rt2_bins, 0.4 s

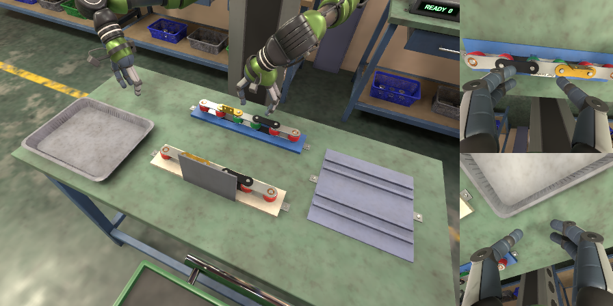R 307 -361 960, 0 0 -100, -57 -82 0, 44, tips 0 -31 145, 12 30 147, -12 30 147. L 297 29 944, -1 -1 -100, -25 -97 1, 65, tips 0 42 145, 12 -40 147, -12 -41 147. Base. Camera 884 43 1439, -62 -9 -78, -18 98 2

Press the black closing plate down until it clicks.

0 128 128 128 128 128 128 167 128 128 128 128 128 128 128 128 128 132 142 107 128 128 128 123 128 128 128 128 128 128 128 128 128 128 128 128
